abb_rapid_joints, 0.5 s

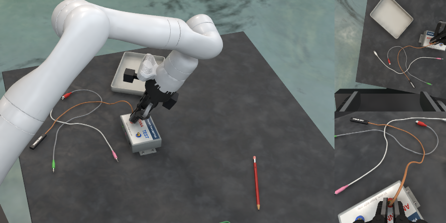R joints 13 50 16 63 -31 93 -35, 551 -172 909, -39 32 -87, 65 76 -1, 8. L joints 32 27 -8 46 4 106 142, 458 39 1180, 0 0 -100, 0 -100 0, 85. Camera 37 -1129 1903, 40 63 -67, 86 -51 4
T_ROB_R: MoveAbsJ [12.8,50.2,16.1,62.8,-30.7,93.2,-35.2], vmax, fine, tool0;
T_ROB_R: g_MoveTo 7.7;
T_ROB_L: MoveAbsJ [32.2,27.3,-8.3,46.5,4.0,106.3,141.5], vmax, fine, tool0;
T_ROB_L: g_MoveTo 85.4;

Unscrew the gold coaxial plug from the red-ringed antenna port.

T_ROB_R: MoveAbsJ [15.4,57.1,12.1,47.5,-20.2,104.8,-18.8], vmax, fine, tool0;
T_ROB_R: g_MoveTo 5.9;
T_ROB_L: MoveAbsJ [32.2,27.4,-8.3,46.4,4.0,106.4,141.5], vmax, fine, tool0;
